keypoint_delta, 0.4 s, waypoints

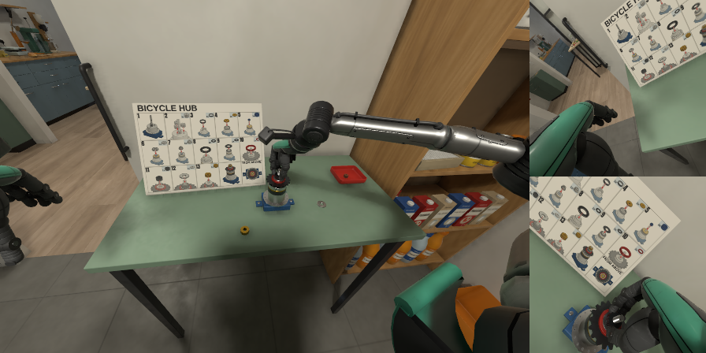R 61 316 429, 0 100 -1, -34 1 94, 17, tips 14 31 124, 24 62 126, 6 62 125, -10 42 56, -22 42 51. L -354 252 178, 0 100 0, 41 0 -91, 96, tips 15 12 123, 21 -106 124, 4 -106 125, -13 -107 122, -28 -104 102. Base. Camera 446, 3 61 79, 100 -6 0

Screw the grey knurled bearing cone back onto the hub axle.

R498499499477501517526501485t503520492i498490496m500490495r500500501l500500500 L500500500
